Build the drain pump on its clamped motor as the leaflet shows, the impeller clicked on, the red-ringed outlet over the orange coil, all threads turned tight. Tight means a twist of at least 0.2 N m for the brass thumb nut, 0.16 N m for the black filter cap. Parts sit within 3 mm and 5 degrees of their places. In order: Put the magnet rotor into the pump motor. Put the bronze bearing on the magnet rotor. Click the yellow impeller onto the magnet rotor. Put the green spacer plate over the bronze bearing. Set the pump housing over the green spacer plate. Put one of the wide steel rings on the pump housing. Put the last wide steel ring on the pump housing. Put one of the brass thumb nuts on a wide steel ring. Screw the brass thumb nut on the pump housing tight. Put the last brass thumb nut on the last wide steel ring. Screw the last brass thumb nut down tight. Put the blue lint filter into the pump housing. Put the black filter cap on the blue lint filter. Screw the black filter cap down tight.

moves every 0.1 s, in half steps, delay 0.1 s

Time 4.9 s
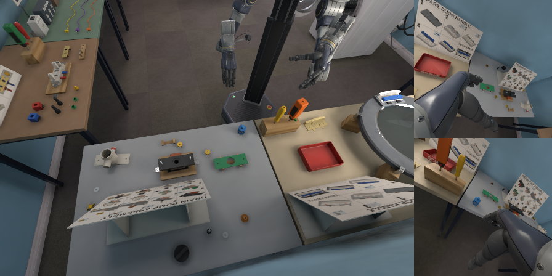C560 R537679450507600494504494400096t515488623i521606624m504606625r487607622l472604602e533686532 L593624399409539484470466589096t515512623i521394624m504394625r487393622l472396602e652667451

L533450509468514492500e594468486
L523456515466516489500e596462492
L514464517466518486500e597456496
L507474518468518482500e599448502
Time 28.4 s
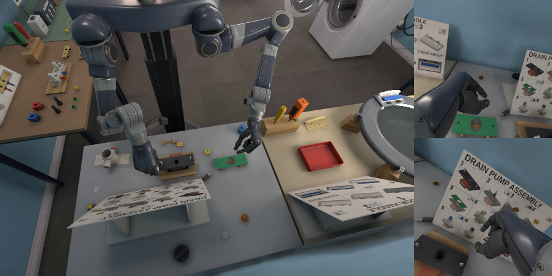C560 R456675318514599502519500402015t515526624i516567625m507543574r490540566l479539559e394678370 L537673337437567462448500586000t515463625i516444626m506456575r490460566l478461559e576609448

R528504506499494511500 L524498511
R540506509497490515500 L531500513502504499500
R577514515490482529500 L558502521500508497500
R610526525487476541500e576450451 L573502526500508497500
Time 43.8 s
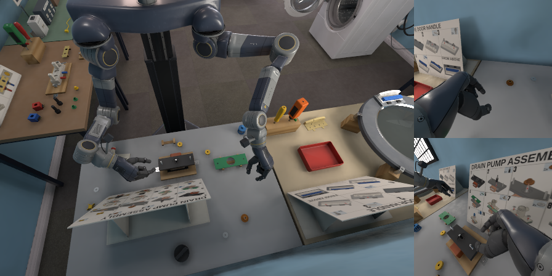C560 R443684322565565539551500414014t515526624i515567625m506543574r490540566l478539559e384687392 L552687311474591468421500561016t515475625i515432626m506456575r490460566l478461559e575614412

R410480475500554503500 L491552428470468517500e469602455
R410484475498554504500 L491552438465470518500
R417488474498552504500 L490546446466476515500
R426492478500546503500 L492540458473484511500
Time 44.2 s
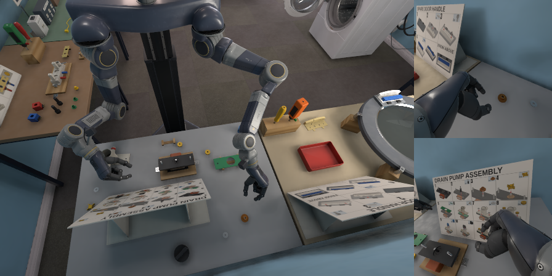C560 R423680315574567509512500401014t515526624i515567625m506543574r490540566l478539559e387689401 L550697293475580445409500540016t515475625i515432626m506456575r490460566l478461559e569634401

R442494482501536502500 L493530472484490505500
R462496487501524502500 L496516485491494502500
R481498495498512501500 L498506494
R493498501 L500504500
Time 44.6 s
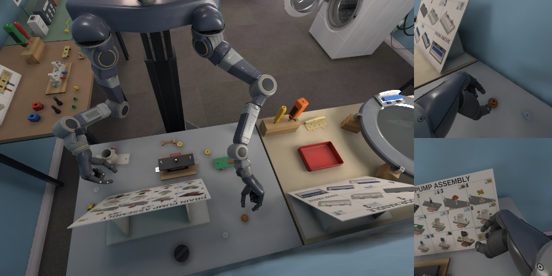C560 R410679309572568488484501401014t515526624i515567625m506543574r490540566l478539559e390690404 L548704286477570433405500533016t515475625i515432626m506456575r490460566l478461559e563646398

L498502501
R498500501500500500500
hold
hold
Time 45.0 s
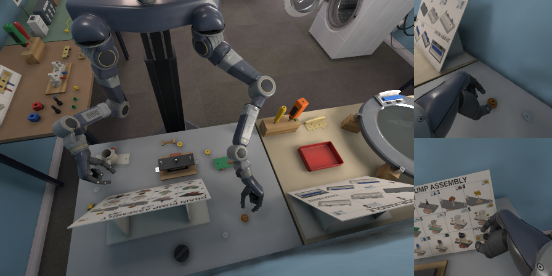C560 R409679309572568487482500402014t515526624i515567625m506543574r490540566l478539559e390690404 L548704285477570432405500532016t515475625i515432626m506456575r490460566l478461559e562647398

hold
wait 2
R501498502 L501498502e502492496
R503500503
R503500503
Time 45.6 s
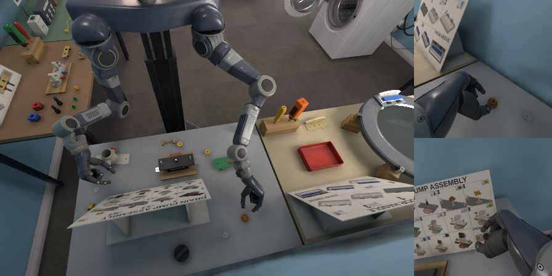C560 R409679309572568487482500402014t515526624i515567625m506543574r490540566l478539559e390690404 L548704285477570432405500532016t515475625i515432626m506456575r490460566l478461559e562647398

L500498503
hold
hold
L497506497
L495514491
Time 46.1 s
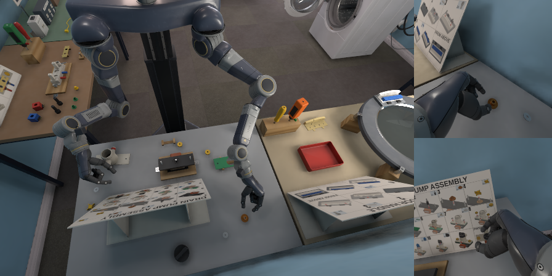C560 R410679309572568487482500402014t515526624i515567625m506543574r490540566l478539559e390690404 L549704285477570432405500532016t515475625i515432626m506456575r490460566l478461559e562646398

L491522482
L490528475
L492528473
L491524479
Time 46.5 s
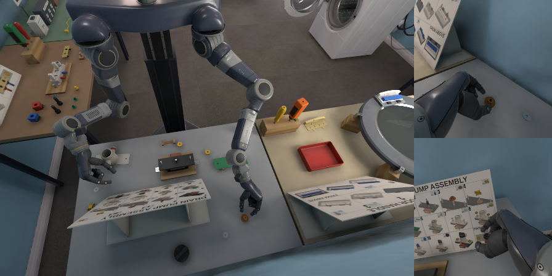C560 R410679309572568487482500402014t515526624i515567625m506543574r490540566l478539559e390690404 L547710280477570432405500532016t515475625i515432626m506456575r490460566l478461559e557650393

L494514487
L497506493
hold
hold
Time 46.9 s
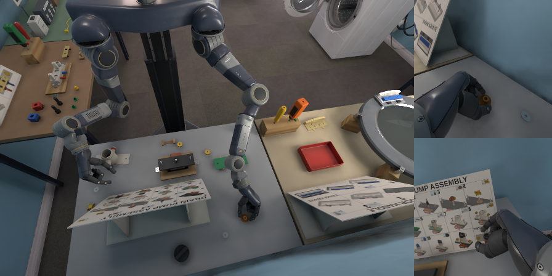C560 R410679309572568487482500402014t515526624i515567625m506543574r490540566l478539559e390690404 L546713277477570432405500532016t515475625i515432626m506456575r490460566l478461559e554651390

Lt500493500i500506500
hold
Lt500493500i501507500
Lt500494500i501507500
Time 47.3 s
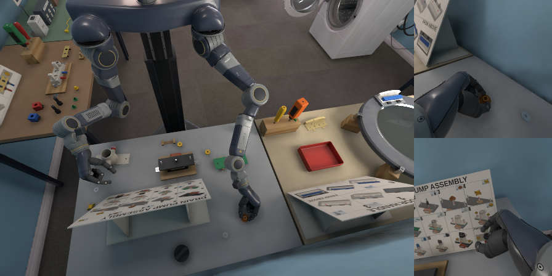C560 R410679309572568487482500402014t515526624i515567625m506543574r490540566l478539559e390690404 L546713277477570432405500532008t515469625i515437626m506456575r490460566l478461559e554651390

Lt500495500i501507500
Lt499497499i500504499
Lt500493497i501508497m500500498r500500499l500500499
Lt501489496i502512495m500500497r500500497l501500497
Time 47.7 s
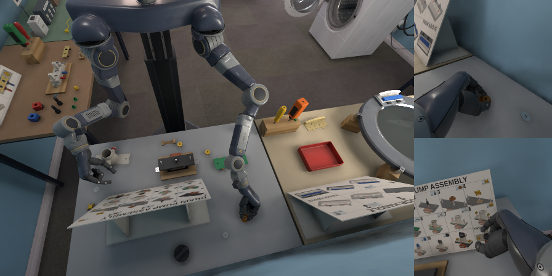C560 R410679309572568487482500402014t515526624i515567625m506543574r490540566l478539559e390690404 L546713277477570432405500532005t515468625i516440627m506456575r490460566l478461559e554651390

Lt501488496i502513495m500500497
Lm500500497r500500497l501499497
L500498503498500501500m500500497r500500497l501499498
Lm500500497l500500498
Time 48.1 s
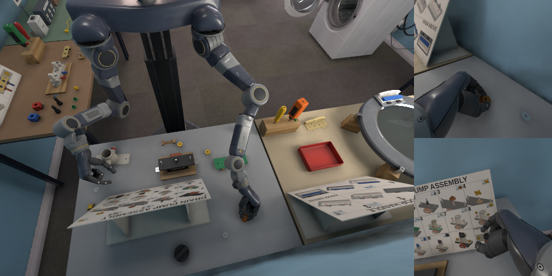C560 R410679309572568487482500402014t515526624i515567625m506543574r490540566l478539559e390690404 L546713277477570432405500532005t515468625i516440626m507456571r490460562l479460556e554651390

Lm500500497r500500497l500500498
hold
L498492501m500500497r500499497l500499498e501490494
L495484504e505486496
L486466511500502500500m500500497r500499498l500499498e514484504
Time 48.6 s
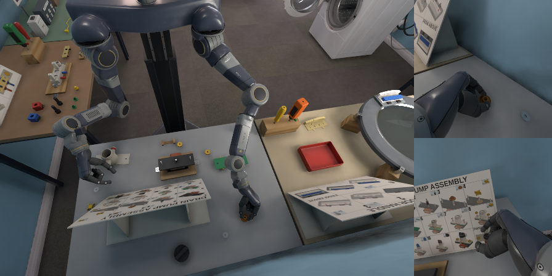C560 R410679309572568487482500402014t515526624i515567625m506543574r490540566l478539559e390690404 L546713277477569432405500532005t515468625i515440626m507456567r490460559l479460553e555650390

L476446522e523480512
L464428532500506500500m500499497r500499499e529472517
L450416540500508500500e531466519
L442410546500508500500e528464516
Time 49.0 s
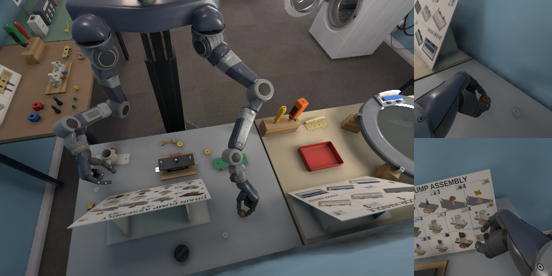C560 R410679309572568487482500402014t515526624i515567625m506543574r490540566l478539559e390690404 L541702281475569432406500534005t515468625i515440626m507456564r490459557l478459552e560646393

L438410547500508500500r499499499l500499499e523464512
L435416550500510500500e518466509
L430426554500510500500e514468504
L424444559500510500500e508480501
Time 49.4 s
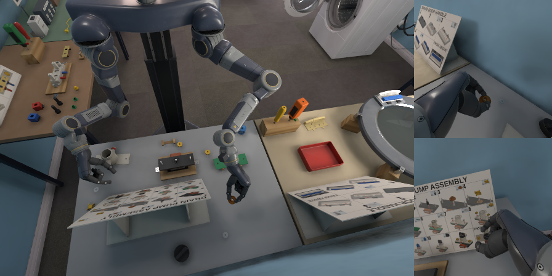C560 R410679309572568487482500402014t515526624i515567625m506543574r490540566l478539559e390690404 L526681293471569434409500541005t515468625i515440626m507455563r490458556l478458551e566636397

L416460565500512500500e499494496
L410474570500512500500e492504491
L405484571500512500500e488508482
L404494572500514500500e481514477
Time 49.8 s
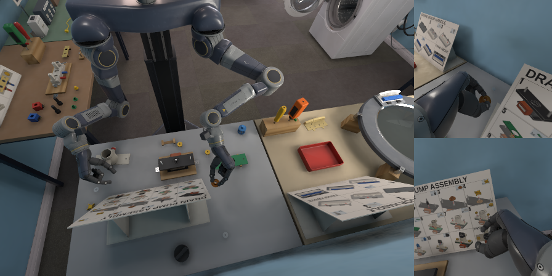C560 R410679309572568487482500402014t515526624i515567625m506543574r490540566l478539559e390690404 L508673308466570437412500548005t515468625i515440626m507455563r490458556l478458551e565636395

L405502574500514500500e475520472
L408512571500512500500e467526465
L410524570500512500500
L415534566498512501500e451564480
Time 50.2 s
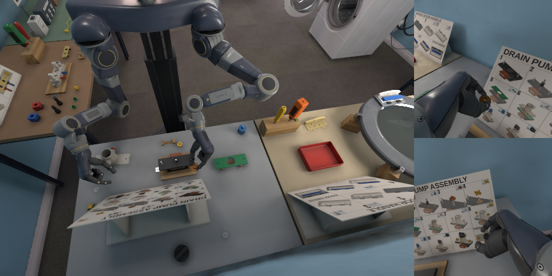C560 R410679309572568487482500402014t515526624i515567625m506543574r490540566l478539559e390690404 L490674321461570440417500555005t515468625i515440626m507455563r490458556l478458551e560640390

L421538561500510503500e450572492
L439536549501508502500e455568505
L458532534500506500500e468552511
L478522518500504500500e483528508
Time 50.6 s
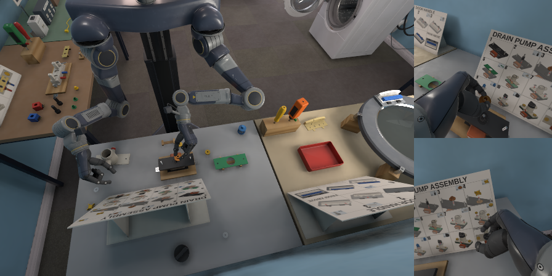C560 R409679309572568487482500402014t515526624i515567625m506543574r490540566l478539559e390690404 L473682334456569443421500561005t515468625i515440626m507455563r490458556l478458551e550654388

L493512508
L500506503
hold
L500500503
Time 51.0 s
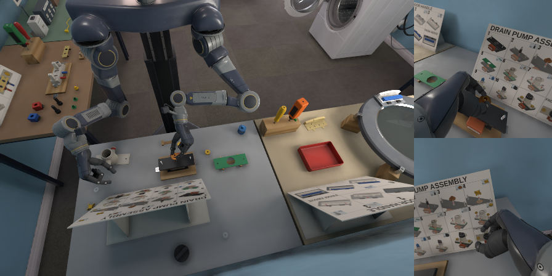C560 R410679309572568487482500402014t515526624i515567625m506543574r490540566l478539559e390690404 L470686336455569444422500562005t515468625i515440626m507455563r490458556l478458551e548658389

L500500503
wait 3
L501506502
L501514502
L501522502e500516516
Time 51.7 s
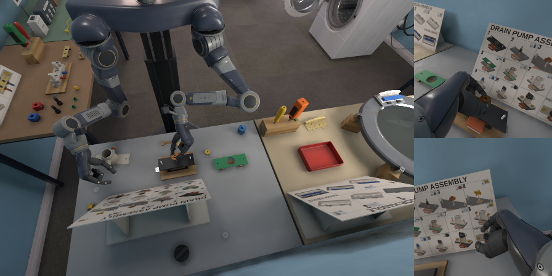C560 R409679309572568487482500402014t515526624i515567625m506543574r490540566l478539559e390690404 L470687336455569444422500562005t515468625i515440626m507455563r490458556l478458551e548658390

L500526500502500499500e497528525
L500524500e496522521
L501518502
L500514503
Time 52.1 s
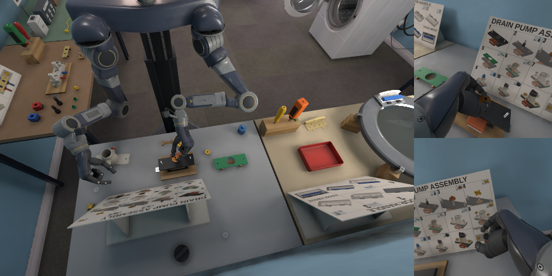C560 R409679309572568487482500402014t515526624i515567625m506543574r490540566l478539559e390690404 L470692336455570445422500563005t515468625i515440626m507455563r490458556l478458551e547663394

L501510502
L500506503
L500504503
hold
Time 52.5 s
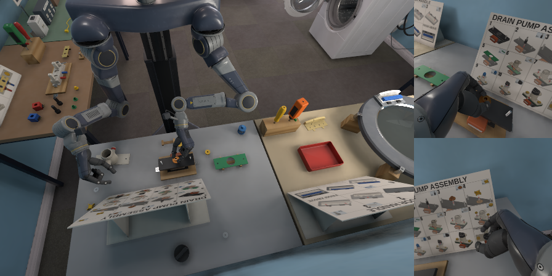C560 R409679309572568487482500402014t515526624i515567625m506543574r490540566l478539559e390690404 L470695336455570444422500562005t515468625i515440626m507455563r490458556l478458551e547663394

hold
hold
L501504502
L501510502
L501516502
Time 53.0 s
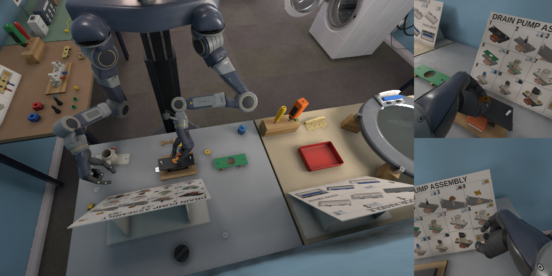C560 R409679309572568487482500402014t515526624i515567625m506543574r490540566l478539559e390690404 L470695336455570445422500563005t515468625i515440626m507455563r490458556l478458551e547663394

L500518503e498512514
L500514503e498518520
L500508503r500499500e498516520
Lt500492497i501508497m500500502r500500502l500501501e499508511
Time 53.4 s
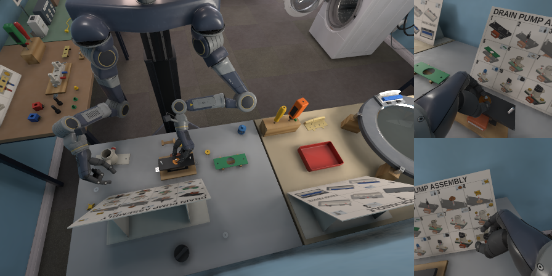C560 R409679309572568487482500402014t515526624i515567625m506543574r490540566l478539559e390690404 L470699336455570444422500563005t515468625i515440626m507455563r490458556l478458551e547666398

Lt500499499i500500499m500501505r500502506l501502505
Lt500504500i500495500m500503508l501501506
Lt500505500i500494500m499501508r500501507l501502507
Lt500505500
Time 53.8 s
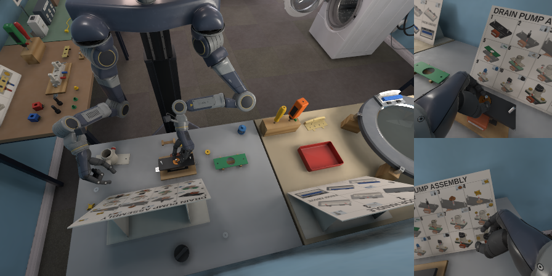C560 R409679309572568487482500402014t515526624i515567625m506543574r490540566l478539559e390690404 L470699336455570444422500562006t515468624i515438625m507456567r490459561l478460555e547667399

Lm500499503r500501503
Lm500500502r500500502l500500501
Li499500500
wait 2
R489502496500498500500t500495500i500505500 L503494503
